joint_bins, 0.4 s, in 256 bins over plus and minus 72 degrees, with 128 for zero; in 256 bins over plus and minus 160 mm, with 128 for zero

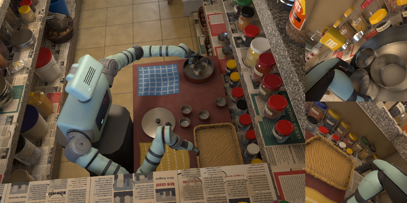R joints 64 29 -25 105 85 -140 101, 550 -110 1042, 0 0 -100, 100 0 0, 81, tips 13 -10 103, 18 89 104, 3 90 105. L joints 18 59 0 80 54 -87 81, 487 606 846, 0 0 -100, -57 -82 0, 41, tips 12 -3 104, 13 -75 105, 5 -38 53. Torso joints 243. Base. Camera 616 -570 2270, -20 49 -85, 97 21 -11

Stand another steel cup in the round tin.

128 128 128 128 128 128 128 255 128 128 128 128 128 128 128 128 128 128 128 128 128 128 128 128 150 128 131 128 128 125 128 128 129 133 128 128 128 128
